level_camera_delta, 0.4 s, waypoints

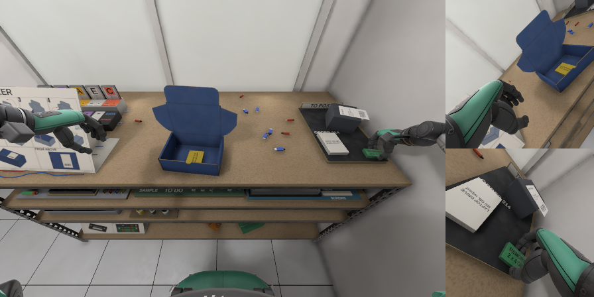R 618 483 434, 20 98 -2, 8 0 100, 37, tips 15 18 125, 23 71 126, 6 70 126, -10 40 66, -22 39 60. L -360 321 318, 5 99 13, -34 14 -93, 30, tips 15 -24 124, 21 -69 125, 4 -70 125, -12 -70 122, -28 -72 110. Base. Head 0 42. Camera 1335, 0 73 68, 100 0 0

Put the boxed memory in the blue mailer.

R500500501500500500483t501516497i500494498m500492497r500500497l501500497 L500500500500501500501t500500500i500500500m500499501r500500500l500500500 B500500500
